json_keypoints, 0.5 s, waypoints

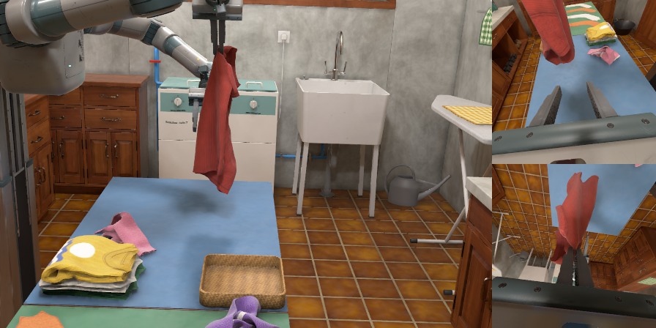R 532 -2 1310, 0 57 -82, -100 0 0, 5. L 479 234 1027, 0 -82 -57, -100 -1 0, 56. Base. Camera 614 -1608 1476, 0 96 -30, 100 1 3
{"right": {"points": [531.8, -71.0, 1408.7, 544.1, -2.2, 1310.3, 519.3, -2.3, 1310.3]}, "left": {"points": [478.7, 332.8, 1094.9, 441.3, 233.9, 1026.7, 517.1, 234.5, 1026.4]}, "base": [0.0, 0.0, 0.000]}

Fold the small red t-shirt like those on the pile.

{"right": {"points": [531.1, -71.2, 1409.1, 544.5, -3.0, 1310.3, 518.2, -2.8, 1310.4]}, "left": {"points": [478.6, 332.6, 1095.0, 441.6, 233.8, 1026.7, 516.6, 234.3, 1026.4]}, "base": [0.6, 0.5, 0.000]}
